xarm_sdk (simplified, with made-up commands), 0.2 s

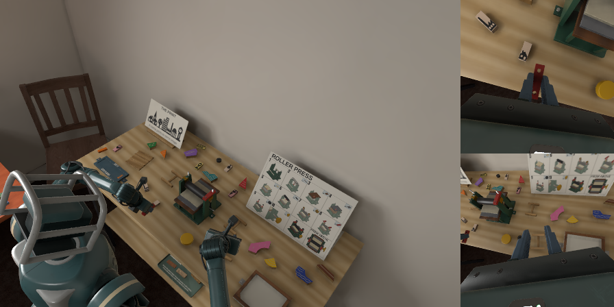R 452 -274 271, 65 25 -72, 36 -93 -1, 30. L 417 150 81, 42 3 -91, 9 -100 1, 17. Base. Camera -66 -662 1298, 57 44 -69, 65 -76 5
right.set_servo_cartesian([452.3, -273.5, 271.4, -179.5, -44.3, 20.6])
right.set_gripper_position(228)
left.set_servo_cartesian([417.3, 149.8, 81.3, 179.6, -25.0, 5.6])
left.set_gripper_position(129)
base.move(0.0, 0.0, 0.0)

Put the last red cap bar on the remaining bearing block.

right.set_servo_cartesian([452.2, -273.6, 271.1, -179.5, -44.2, 20.5])
left.set_servo_cartesian([441.9, 149.2, 122.3, 179.6, -25.0, 4.1])
left.set_gripper_position(0)
base.move(0.0, 0.1, 0.0)
